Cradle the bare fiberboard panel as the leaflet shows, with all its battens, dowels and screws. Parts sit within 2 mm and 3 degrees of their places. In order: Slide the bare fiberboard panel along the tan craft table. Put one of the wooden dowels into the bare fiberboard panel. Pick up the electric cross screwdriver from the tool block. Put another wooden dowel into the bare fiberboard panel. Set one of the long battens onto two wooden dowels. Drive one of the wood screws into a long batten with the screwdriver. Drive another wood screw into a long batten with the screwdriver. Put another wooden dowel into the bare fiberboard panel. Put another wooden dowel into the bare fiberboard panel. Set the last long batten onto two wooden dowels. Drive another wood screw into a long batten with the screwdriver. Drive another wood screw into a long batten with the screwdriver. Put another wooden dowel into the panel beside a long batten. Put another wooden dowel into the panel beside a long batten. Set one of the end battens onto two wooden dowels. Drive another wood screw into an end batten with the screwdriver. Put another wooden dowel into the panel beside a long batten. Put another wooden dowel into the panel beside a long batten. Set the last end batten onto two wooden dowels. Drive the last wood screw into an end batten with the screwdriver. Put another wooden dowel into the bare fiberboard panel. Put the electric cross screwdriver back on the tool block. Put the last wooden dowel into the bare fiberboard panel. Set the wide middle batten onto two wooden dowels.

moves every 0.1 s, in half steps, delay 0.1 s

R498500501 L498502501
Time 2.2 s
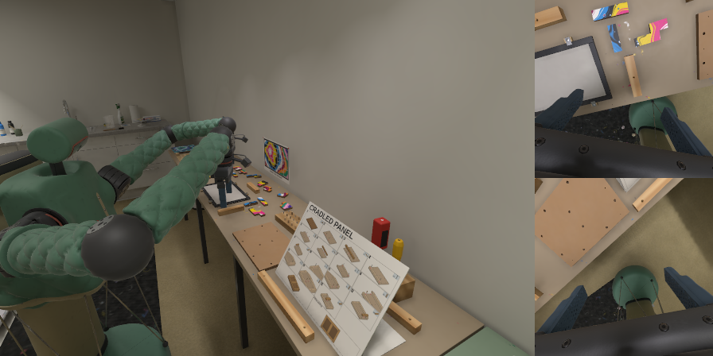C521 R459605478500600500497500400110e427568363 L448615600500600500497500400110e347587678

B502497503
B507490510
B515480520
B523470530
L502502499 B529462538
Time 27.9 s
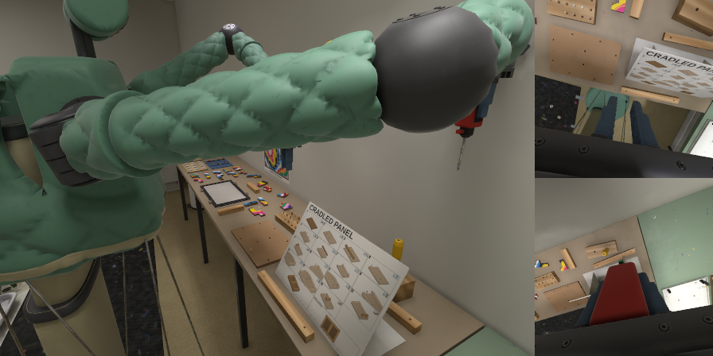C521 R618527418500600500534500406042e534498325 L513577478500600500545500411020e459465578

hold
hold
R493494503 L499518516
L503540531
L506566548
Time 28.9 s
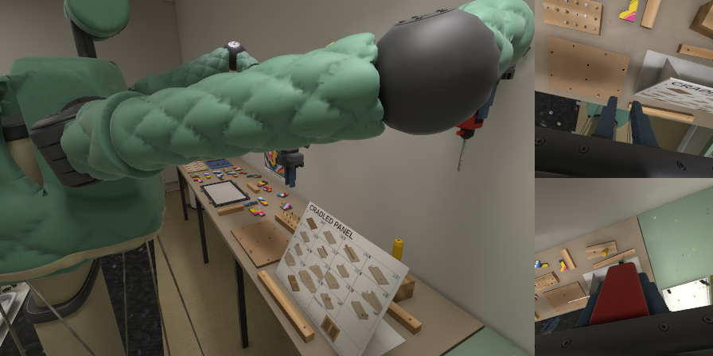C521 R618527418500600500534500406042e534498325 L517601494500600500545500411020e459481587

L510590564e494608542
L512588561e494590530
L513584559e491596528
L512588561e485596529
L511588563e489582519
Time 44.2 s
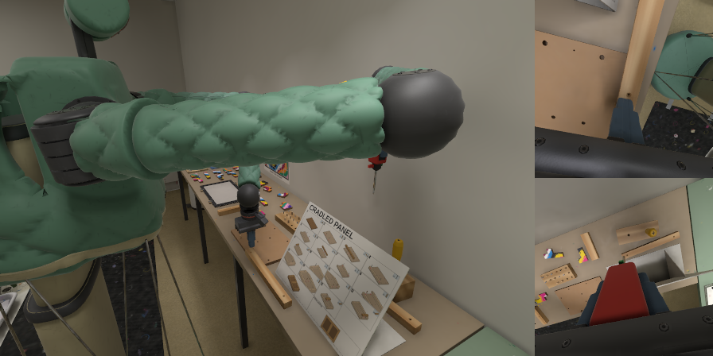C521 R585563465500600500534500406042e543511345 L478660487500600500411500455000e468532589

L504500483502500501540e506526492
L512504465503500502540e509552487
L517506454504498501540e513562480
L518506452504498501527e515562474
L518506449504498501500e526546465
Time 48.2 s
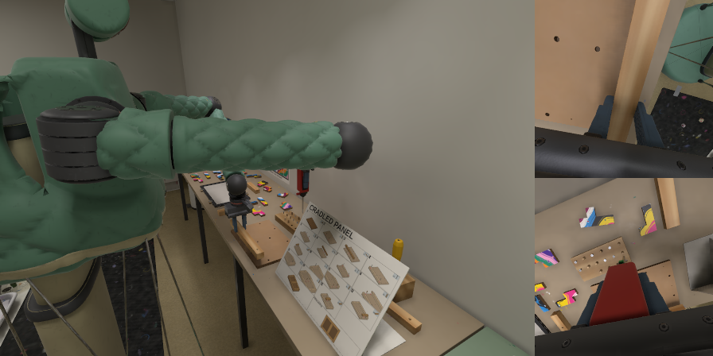C521 R533618538500600499533500406042e542539411 L464663522500600500410500456030e422538617

R476542525e481536545
R492522504502502501500e490522522
R499504497e494512513
Re494514513
hold
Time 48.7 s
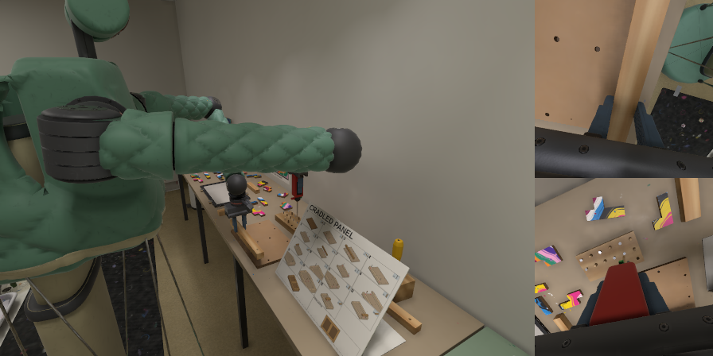C521 R529626543499600500532500405042e539545419 L464663522500600500410500456030e423538617

hold
L497506498e498512499
L498514496498502499500e493522500
L498516496e489524502
L498510496e491522499
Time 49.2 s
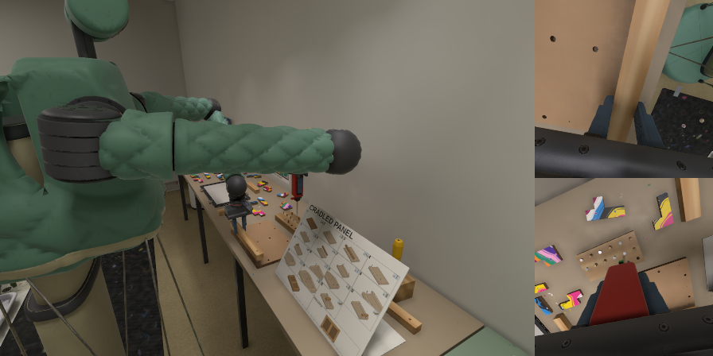C521 R529626543499600500532500405042e539545419 L464665522500600500410500456030e422540617

L498506496500500500500e487524501
L498508496e487524501
Le494516498
hold
R497496498
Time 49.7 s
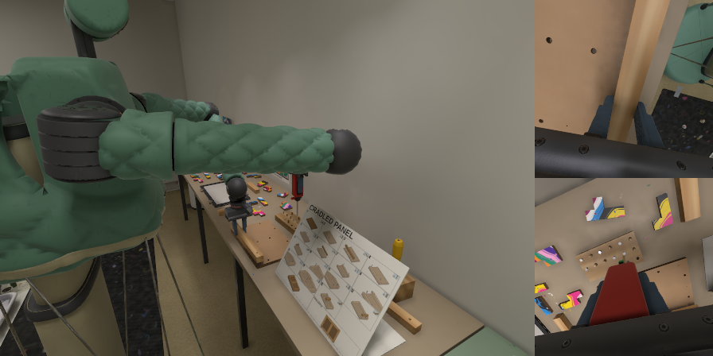C521 R529626543499600500532500405042e539545419 L464667521500600499410500456030e418545618

hold
R497496498
R499506497
R499516497
R498520496
R497518498498498499500
R497516498
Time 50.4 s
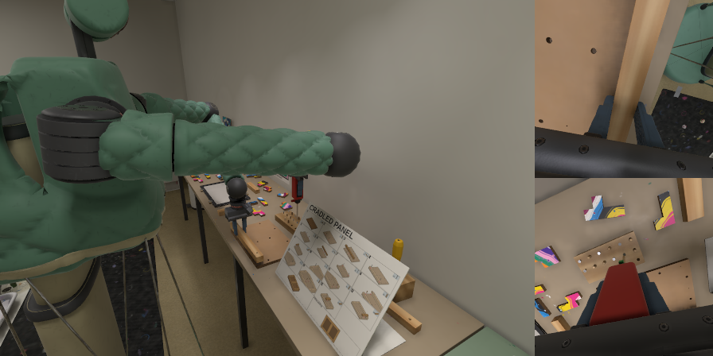C521 R529630543499600500532500405042e538548419 L464667521500600499410500456030e418546618

R497512498500500500500e493512514
R499506497e494510513
R499506497e494510513
hold
hold
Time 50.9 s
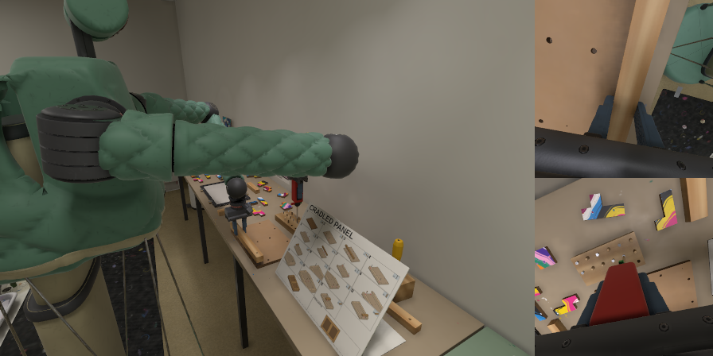C521 R529633543500600499533500406042e538549420 L464667521500600499410500456030e418545618

hold
hold
hold
R498502496
R498498496
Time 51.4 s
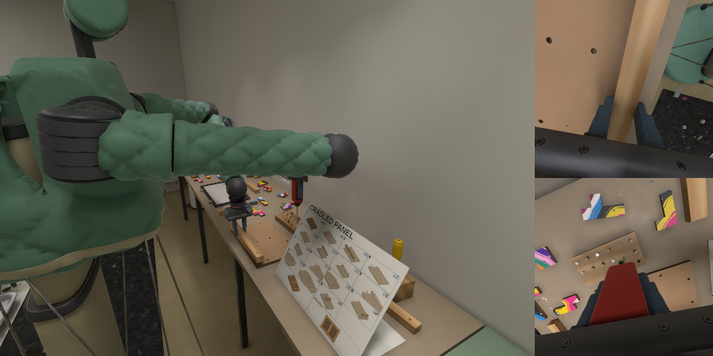C521 R529633543500600499533500406042e538548420 L464667521500600499410500456030e418546618

R498490496
R498470496
R497448498
R497438498
R498444496
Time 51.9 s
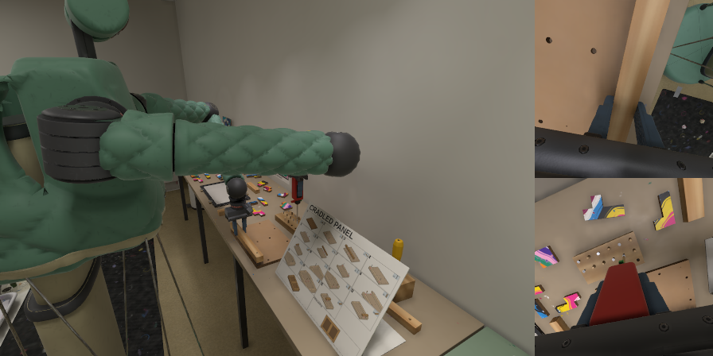C521 R529629543499600500533500406042e538546419 L464667521500600499410500456030e418546618

R499466497
R499486497
hold
R499494497
hold
hold
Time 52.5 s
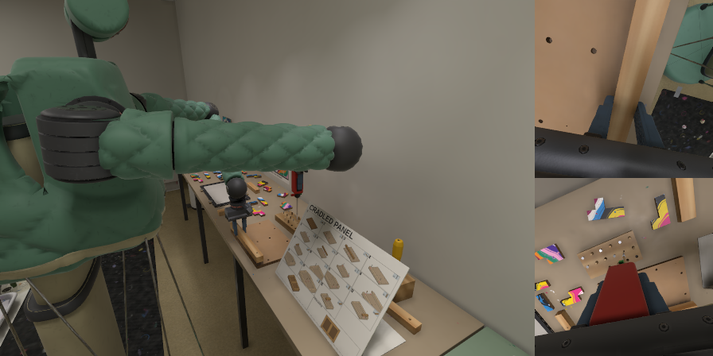C521 R529622543499600499533500406042e539543419 L464667521500600499410500456030e418546618

R498494496
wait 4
Le497506501
L499496497502500501510e493514500
L499496497502500501508e486518503
Le486516503
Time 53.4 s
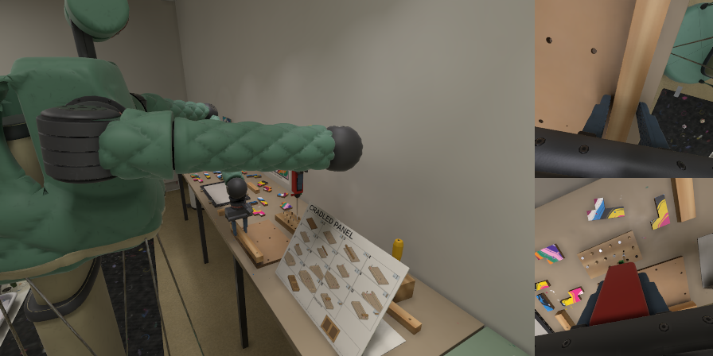C521 R529622543499600499533500406042e539543418 L464667521500600500410500456040e417547618

L497498498
hold
Le493506503
L499494497
L501480491
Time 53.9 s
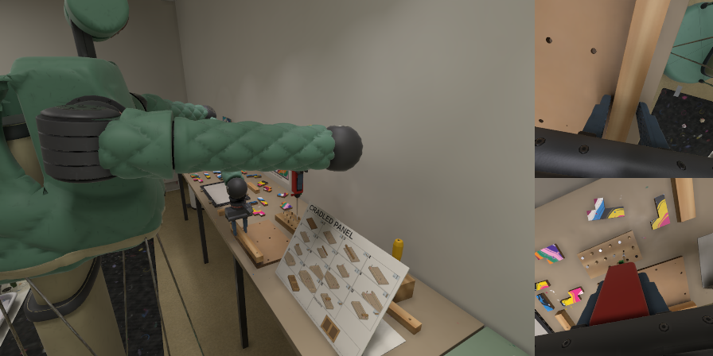C521 R529622543499600499533500406042e539543418 L464667521500600500410500456038e414550618

L506468480
L516474458
L525488442
L526496443
L521498454
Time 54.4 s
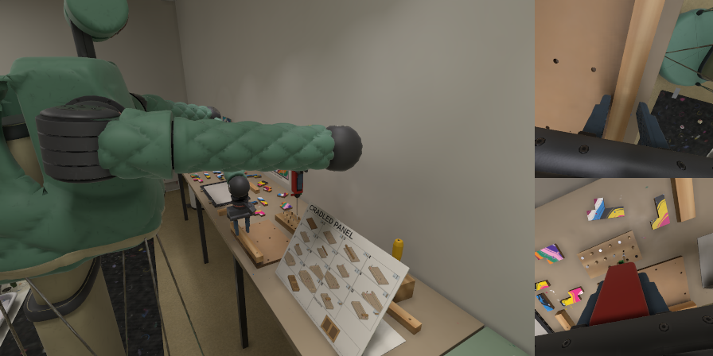C521 R529622543500600499533500406042e539543418 L468662513500600500410500456038e421551616

L508500474
L501498488
hold
L498496499498500499462
hold
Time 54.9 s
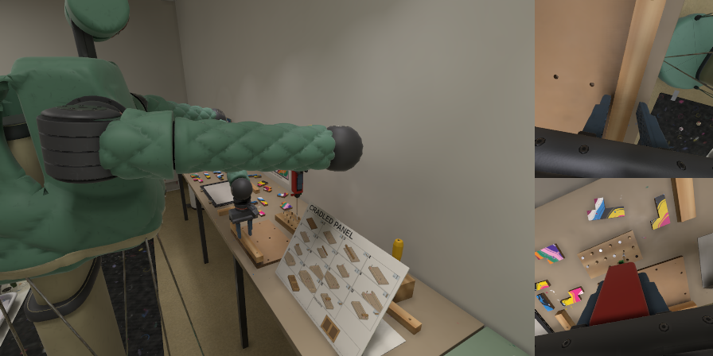C521 R529622543500600499533500406042e539543419 L470662509500600500410500456038e427553613

hold
hold
L498500496
L497510498
L497522498
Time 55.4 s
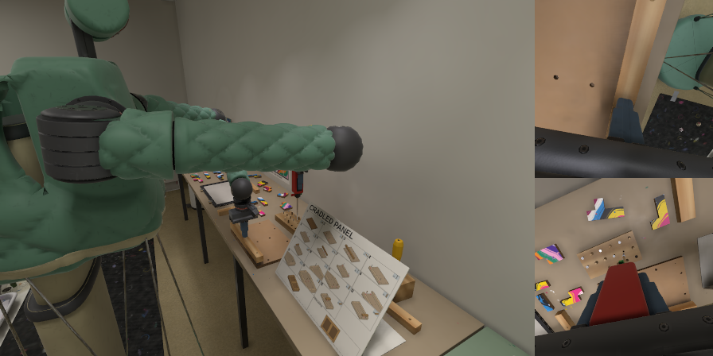C521 R529622543499600499533500406042e539543418 L470663509500600499410500456000e427553613

L497528498
L497536498
L497544498
L497548498
L497546498
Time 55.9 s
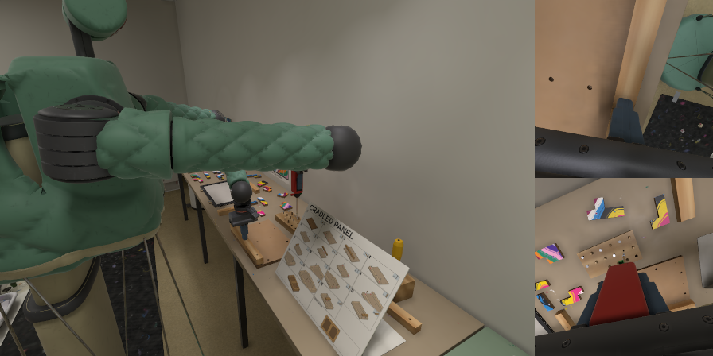C521 R529621543500600500533500406042e539543419 L470666509501600500410500456000e427555613

hold
L497542498
hold
R499494497
L497534498500500500500
L496510499e503500499
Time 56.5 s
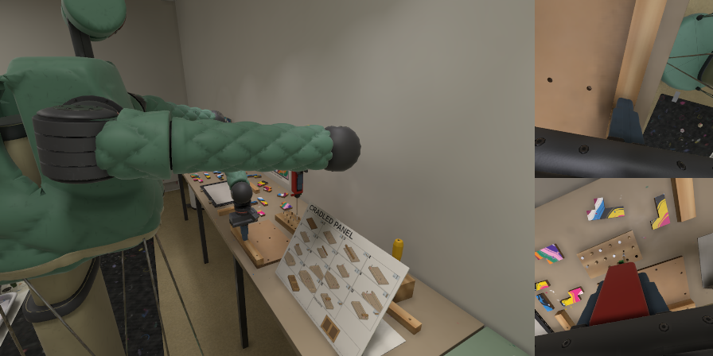C521 R529622543500600499533500406042e539544419 L470666509500600500410500456000e427556612

L500488493e508490498
L511480469
L522478442
L529488425
L527502431
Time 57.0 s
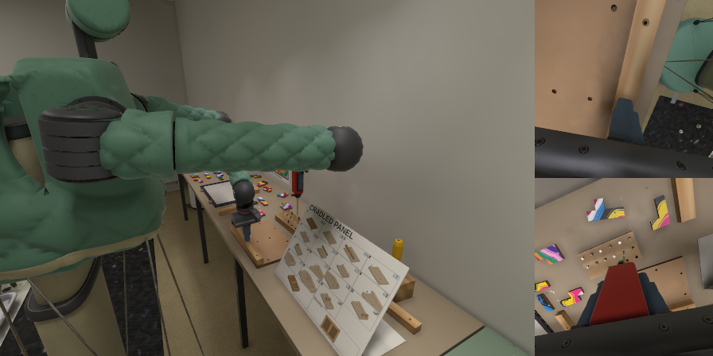C521 R529622543499600499533500406042e539543418 L474664502500600500410500456000e433556610

L518518456
L505530486e516514487
L497534501
L494536501
L494540501
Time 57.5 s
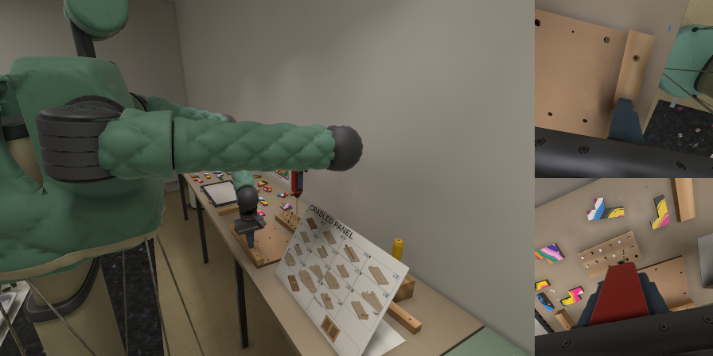C521 R529621543500600500533500406042e539543419 L477667495501600500410500456000e442560603

hold
hold
hold
L496510499
L495486504
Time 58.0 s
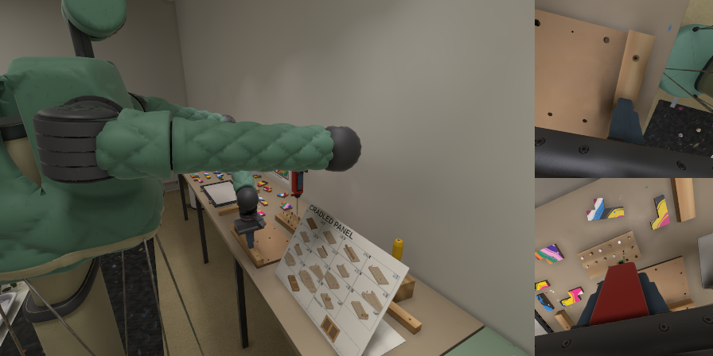C521 R529622543500600499533500406042e539544419 L477667494501600500410501456000e443560603

L485476526
L470474552e443464541
L450484587e407456558
L442492610e377454567
L448502602e386464553
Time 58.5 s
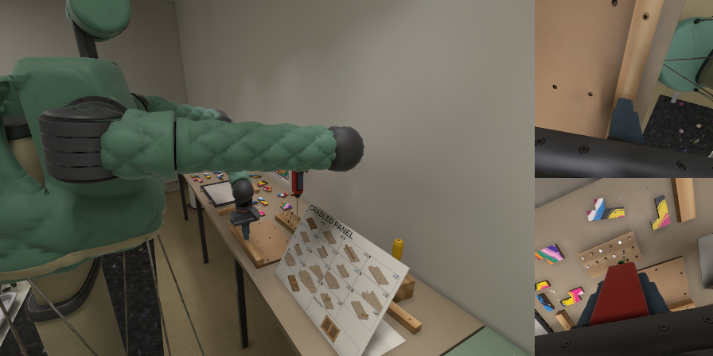C521 R529622543500600500533500406042e539543419 L470663508500600500410500456000e431555611

L461508575
L481522538
L494530513
L498536499
L498536496
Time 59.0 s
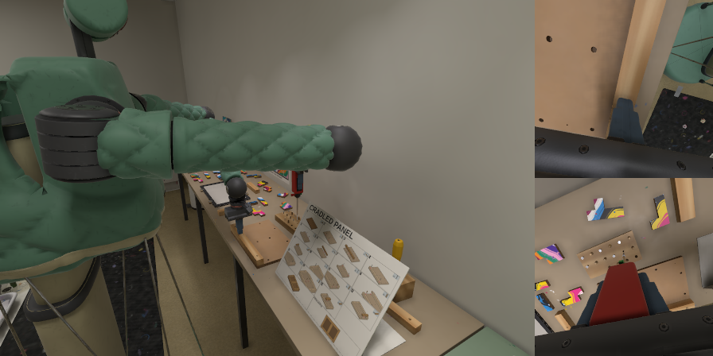C521 R529621543499600499533500406042e539543418 L464667522500600500410500456000e413551619

L497538498
L497538498
hold
hold
R492476487e502490501 L497514498
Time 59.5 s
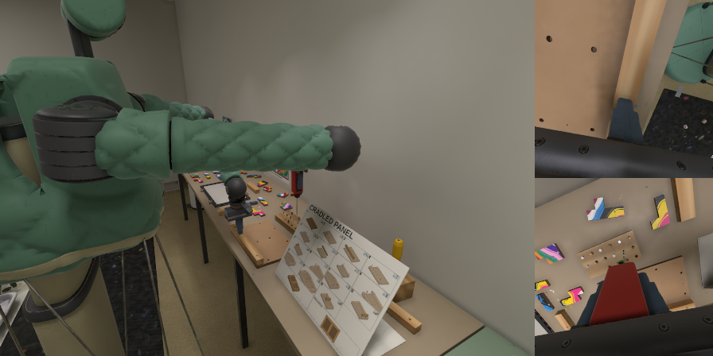C521 R529622543500600499533500406042e539543419 L464667522501600500410501457000e412551619

R480458472e508476484 L497490498
R460460444e514482461 L497456498
R437478419e516494444 L498428496500498500500
R426490402e517498432 L502444504493486503500
R426492402 L508482513487474505500
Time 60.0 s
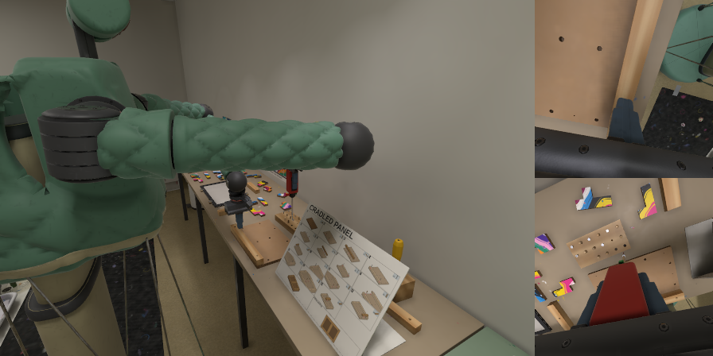C521 R521617531500600500533500405042e542539409 L464658522500600499411500455000e410547620

R431496405 L516506523484466506500
R432498408 L519508525482464505500
R432500408e508504442 L521510526481464507500e471494507
R430498404e506502441 L519508525481464507500
R428498403e505502443 L520506523482464505500
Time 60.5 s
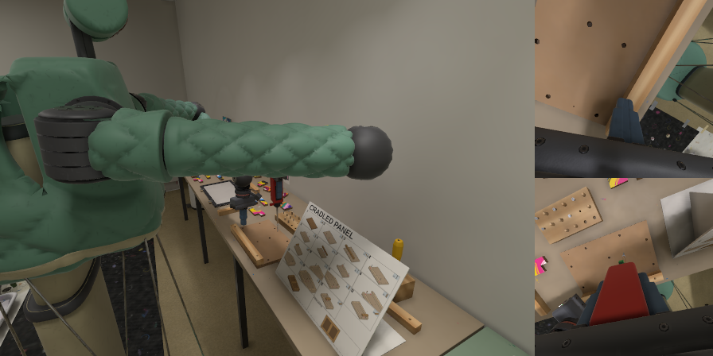C521 R503616507500600500533500406042e546539392 L468659528497599483428486432000e400545623

R428496400e503506442 L519506525482464505500
R428496403e500506450 L520506523481464507500
R432498411e500506454 L520506523481464507500
R448508431 L519508525481464507500
R467516456 L521508526483464508500
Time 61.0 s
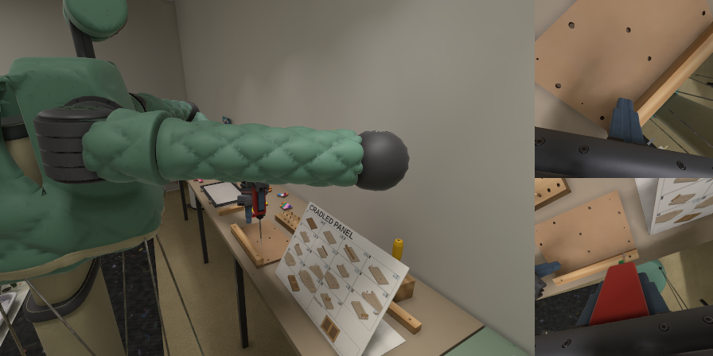C521 R486616484500600500533500406042e547538377 L474661535500594467454470416000e392545624

R485512480 L521508526483464508500
R494504491 L522508525482464505500
L522506525482466505500
L520504523482466505500
L522504525482464505500
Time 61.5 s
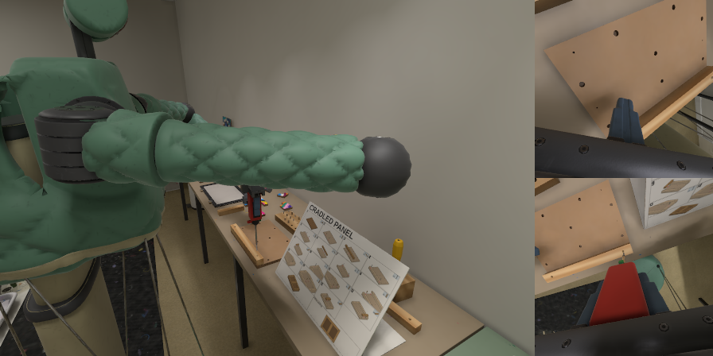C521 R484619480499600499533500406042e546541373 L479664542507588453483455413000e386546625

L521506526481462507500e496506499
L522506525481464507500
L524504526484464506500
L523506527484464506500
L523504527482464505500
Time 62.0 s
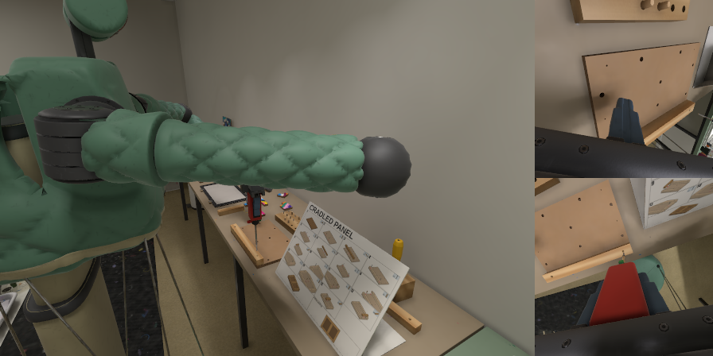C521 R484619480499600500533500406042e546541373 L485666550519580444514441421000e382547625

L517504521482468505500
L513502513485472504500
L509512508
L506520506497494501500
L503520502
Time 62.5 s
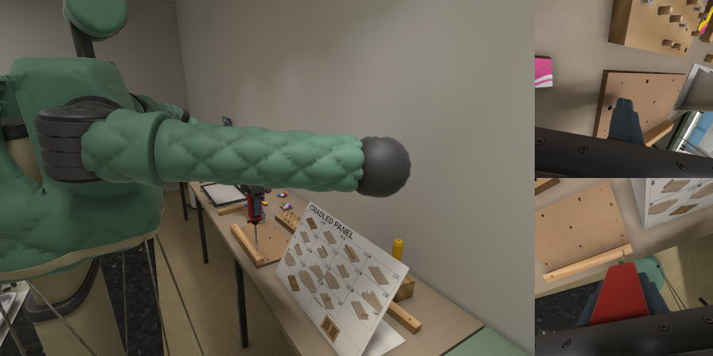C521 R484618480500600500533500406042e546541373 L489669555529574440533433433000e379550624

L502516501
L499516497
L497520498
L497518498
hold
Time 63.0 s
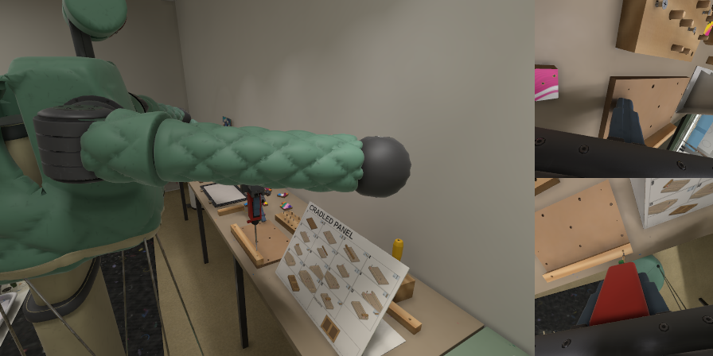C521 R484618480500600500533500406042e546541373 L490672555530573439532432434000e380553624

L497518498503500502500
hold
hold
hold
hold
R498512499
